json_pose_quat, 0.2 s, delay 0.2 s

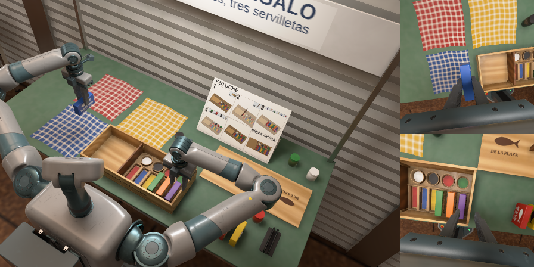R 439 -112 146, 0 1 -100, -1 -100 -1, 44. L 520 450 266, 0 0 -100, 0 -100 0, 27. Base. Camera -221 -472 1390, 59 26 -77, 49 -87 8
{"right": {"position": [0.439, -0.112, 0.146], "rotation": [0.005, -1.000, 0.006, -0.001], "gripper": 0.044}, "left": {"position": [0.520, 0.450, 0.266], "rotation": [0.002, 1.000, 0.002, 0.001], "gripper": 0.027}, "base": [0.000, 0.000, 0.000]}

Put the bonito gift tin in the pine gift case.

{"right": {"position": [0.436, -0.214, 0.143], "rotation": [-0.002, -1.000, 0.011, 0.001]}, "left": {"position": [0.520, 0.450, 0.267], "rotation": [0.001, 1.000, 0.002, 0.001], "gripper": 0.021}}
